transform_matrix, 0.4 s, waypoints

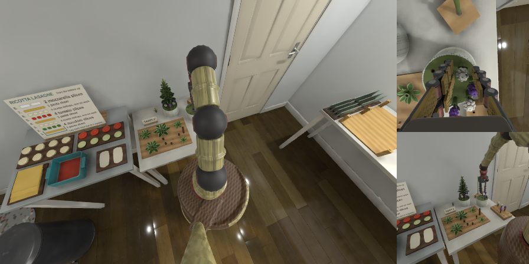R 459 -522 139, 0 0 -100, -69 -73 0, 33. Base. Camera 13 127 960, 27 -43 -86, -84 -54 0
matrix: 0.726 -0.687 -0.002 0.459 -0.687 -0.726 -0.004 -0.522 0.001 0.004 -1.000 0.139; gripper: 0.033
base: 0.000 0.000 0.000

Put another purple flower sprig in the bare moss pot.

matrix: 0.726 -0.688 -0.001 0.459 -0.688 -0.726 -0.005 -0.522 0.002 0.004 -1.000 0.159
